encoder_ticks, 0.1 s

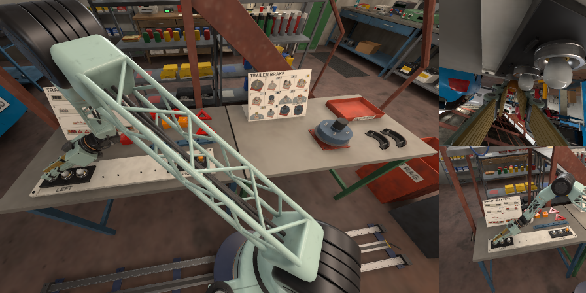R joints -49 58 92 108 53 30, 514 937 65, -23 89 -39, -97 -25 -1, 24. Torso joints 111. Base. Camera 56 199 675, 63 -10 -77, -15 -99 0
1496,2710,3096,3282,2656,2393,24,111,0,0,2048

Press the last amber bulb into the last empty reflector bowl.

1496,2710,3095,3281,2656,2394,15,111,0,0,2048
